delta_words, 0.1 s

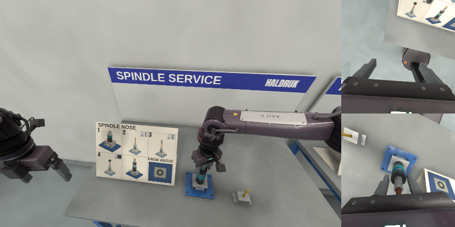R 145 559 330, 0 100 0, -94 0 -33, 45. L -372 400 207, 0 100 0, 100 0 3, 110. Base. Camera 714, 0 61 80, 100 0 0

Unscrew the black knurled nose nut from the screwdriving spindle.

R left 1 ccw 1 close 40 L right 0 tipaway 0 B500500500
